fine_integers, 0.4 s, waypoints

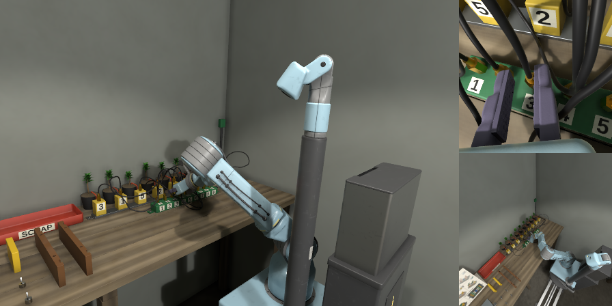R 612 91 71, 78 37 -51, 43 -90 0, 20. Base. Camera -342 725 510, 68 -69 -23, -70 -71 5
61156,9100,7077,-24880,-5569,-14221,2028,0,0,0

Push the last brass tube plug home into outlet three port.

61037,9179,6976,-24853,-5524,-14215,2028,-12,-12,3
